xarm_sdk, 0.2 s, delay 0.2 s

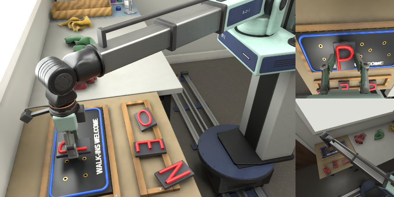R 816 423 864, 1 -4 -100, -1 -100 4, 55. Camera 718 991 1398, -16 -80 -58, -98 21 -1
arm.set_servo_cartesian([815.9, 422.8, 863.7, 177.6, -0.4, -0.5])
arm.set_gripper_position(487)

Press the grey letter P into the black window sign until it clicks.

arm.set_servo_cartesian([817.3, 423.8, 852.7, 177.6, -0.4, 0.0])
arm.set_gripper_position(368)
